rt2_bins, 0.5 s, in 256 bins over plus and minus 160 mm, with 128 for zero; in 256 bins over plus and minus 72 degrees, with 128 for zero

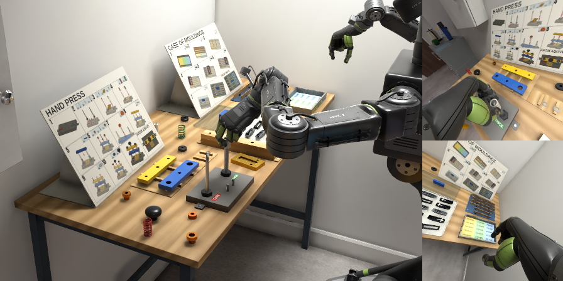R 343 -420 231, 0 1 -100, 94 -34 0, 27, tips 15 18 125, 15 76 126, 7 44 74, -10 40 66, -21 39 60. L 493 250 137, 24 -15 -96, -49 -87 2, 13, tips 16 -32 124, 23 -60 126, 7 -60 126, -10 -43 56, -22 -42 51. Base. Camera -90 1571 828, 39 -81 -43, -90 -44 2

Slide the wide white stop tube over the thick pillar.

0 128 128 128 128 128 128 183 128 128 128 128 128 128 128 128 128 128 128 128 128 128 128 128 128 83 128 128 128 255 128 128 128 128 128 128 128 128 128 128 128 128 128 128 128 128 128 128
